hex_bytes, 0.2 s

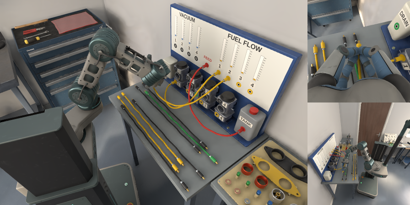R -66 696 899, -23 72 66, 83 50 -25, 5, tips 0 -9 158, 10 0 160, 0 16 157, -16 0 157. Base. Camera 800, -5 70 72, 100 7 0

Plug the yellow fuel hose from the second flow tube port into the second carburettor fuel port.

7BD8806B870685A912FFF800800800800800800800800800800800800800800800
